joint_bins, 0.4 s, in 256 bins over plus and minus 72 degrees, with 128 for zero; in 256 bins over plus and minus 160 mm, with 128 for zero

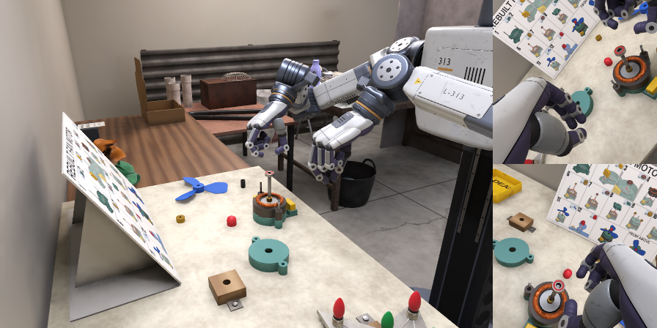R joints 52 39 -43 112 48 -80 54, 578 -126 153, 2 30 -95, 100 6 4, 19, tips 17 23 107, 17 71 108, 7 44 74, -10 41 65, -21 39 59. L joints 80 34 -76 115 54 -82 59, 529 45 164, 0 0 -100, -94 34 0, 4, tips 15 -38 124, 23 -56 125, 6 -56 125, -10 -40 66, -21 -40 59. Torso joints 666. Base. Camera 942 578 462, -36 -85 -38, -92 40 -2

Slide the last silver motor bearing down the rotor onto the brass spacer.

131 145 131 136 143 124 103 50 128 128 128 128 128 128 128 128 128 128 128 128 128 128 128 131 109 128 110 128 126 127 10 128 128 128 128 128 128 128 128 128 128 128 128 128 128 128 128 128 128 128
